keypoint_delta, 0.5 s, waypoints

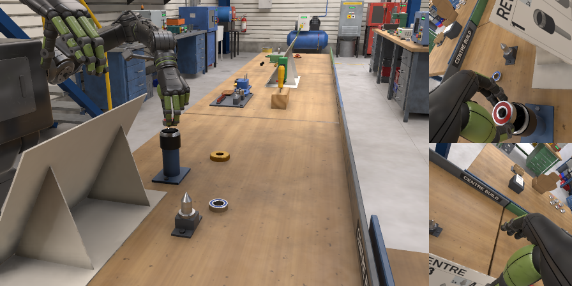R -237 92 658, 0 100 0, 92 0 -39, 96, tips 15 -12 123, 21 106 124, 4 106 125, -13 107 122, -28 104 102. L -126 295 1038, 0 100 0, -36 0 93, 32, tips 15 -24 124, 24 -71 125, 6 -71 125, -10 -42 56, -22 -42 51. Base. Camera 466, 0 33 94, 100 1 0

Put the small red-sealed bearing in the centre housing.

R500500500500500501500500501 L497514502506501486495501514t502474492i498515496m500514496r500500500l501501501 B500501500
